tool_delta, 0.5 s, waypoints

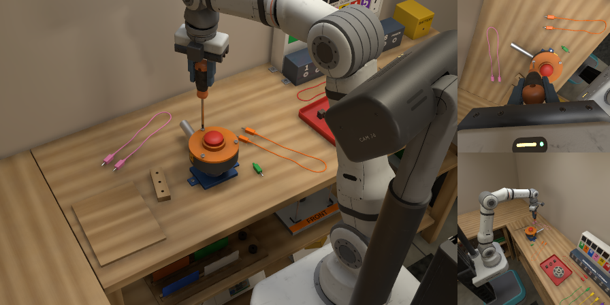R -43 796 1034, 0 100 1, 93 0 -36, 31. Base. Camera 1920, 2 71 71, 100 -2 0

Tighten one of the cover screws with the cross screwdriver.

R500500508500500511490 B500500500
